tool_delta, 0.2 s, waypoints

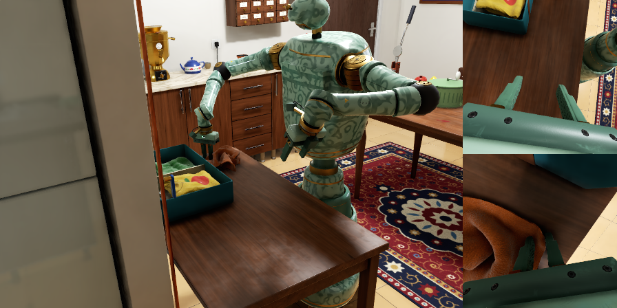R -145 726 1724, 1 100 -1, -90 1 43, 20. L 169 492 1154, -29 86 41, 88 8 46, 60. Base. Camera 1520, -2 38 92, 100 5 0

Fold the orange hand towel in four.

R499493504499500500498 L500499500 B500500500
